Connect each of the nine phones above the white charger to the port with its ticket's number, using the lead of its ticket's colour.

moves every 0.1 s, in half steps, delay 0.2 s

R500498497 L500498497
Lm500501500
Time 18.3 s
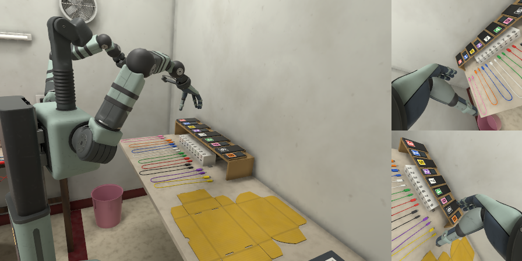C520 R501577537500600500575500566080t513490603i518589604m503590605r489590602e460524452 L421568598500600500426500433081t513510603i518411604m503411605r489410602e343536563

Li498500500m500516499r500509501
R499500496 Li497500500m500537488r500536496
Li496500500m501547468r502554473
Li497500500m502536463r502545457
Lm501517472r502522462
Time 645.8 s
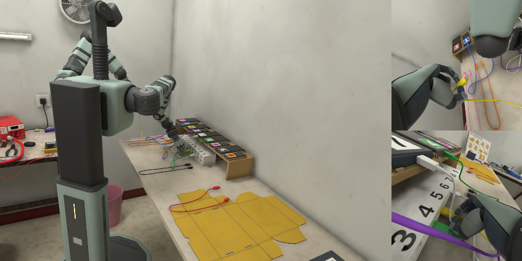C520 R499661592544589514531500405000t513532589i516547591m505537557r492534551e470561586 L432615623510599492438500422002t517472590i519452592m505462553r491464547e369512593

R494498494500484500500i500499500m500500502
R494498494t501500500r500500501
hold
Rm500500501r500500501
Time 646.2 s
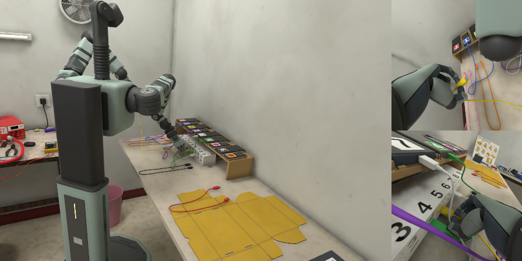C520 R498661592543588519541500409000t514531590i516546591m505536559r492534553e469559586 L432615623510599492438500422002t517472590i519452592m505462553r491464547e369512593

hold
hold
hold
Rm500500501
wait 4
Rr500500501
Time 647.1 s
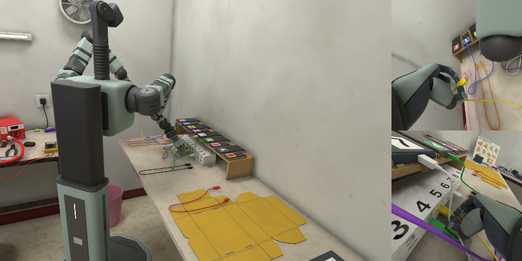C520 R498660592543588519541500409000t515531590i516546591m506536561r492534554e469559586 L432615623510599492438500422002t517472590i519452592m505462553r491464547e369512593

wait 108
Ri500500501
Rt500497500i500503500
Rt500494501i499507500m500500501r500499501
Rt500492501i499509500
Rt500494500
hold
Rt500496500
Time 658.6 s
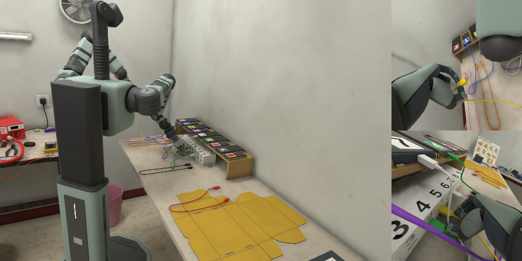C520 R498660592543588519541500409005t515527591i515552591m506536562r492534555e469559586 L432615623510599492438500422002t517472590i519452592m505462553r491464547e369512593

hold
R497496499t500496501
R489484495
R486468490
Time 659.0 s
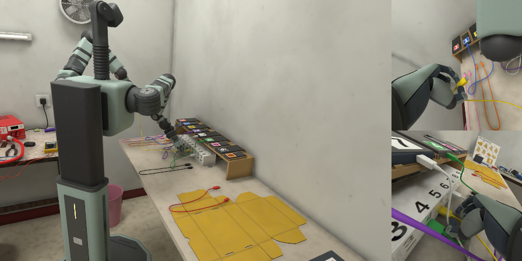C520 R498660591543588519541500409009t515524590i515556592m506536562r492533555e469559586 L432615623510599492438500422002t517472590i519452592m505462553r491464547e369512593

R488444482t500500501
R493428478500498500500t500501500
R497424478500490500500t500502500
R498430482500482500500
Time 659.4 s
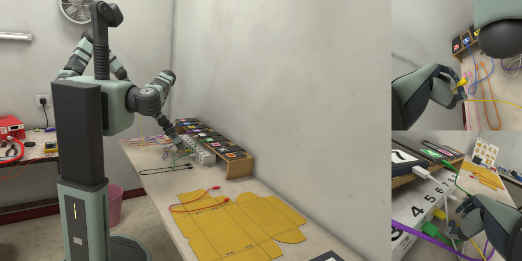C520 R496655590542588520542500409012t515521591i515556592m506536562r492533555e469552585 L432615623510599492438500422002t517472590i519452592m505462553r491464547e369512593

R498442489500474500500
R498452497499466498500t499498500i499503500
R496456505499464498500
R496458512502464499500
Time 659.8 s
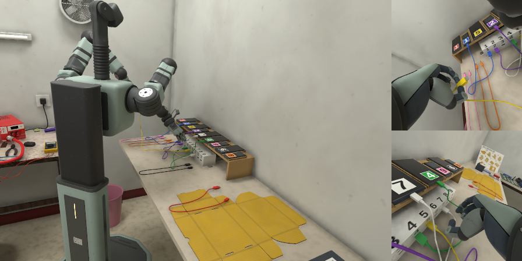C520 R495638587540588525553500415010t515523591i515556592m506536562r492533555e470537579 L432615623510599492438500422002t517472590i519452592m505462553r491464547e369512593

R496462519502466499500t500499500
R496468527500466500500
R495472532500464500500
R495476537502464499500
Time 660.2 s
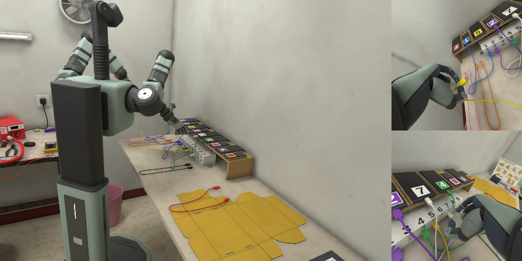C520 R494629590532588535574500433014t514521591i514559592m506536562r492533555e467528575 L432615623510599492438500422002t517472590i519452592m505462553r491464547e369512593

R494478538502464499500
R494480538503464501500
R495484539501464502500
R497484538500466500500
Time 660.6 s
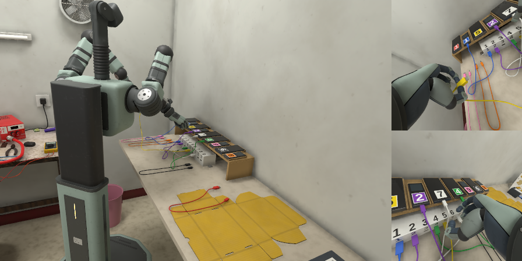C520 R493624598522588543590500456014t514521591i514559592m506536562r492533555e465523571 L432615623510599492438500422002t517472590i519452592m505462553r491464547e369512593

R495484539502466499500
R495484539503464501500
R495484539501464502500
R494484542501464502500
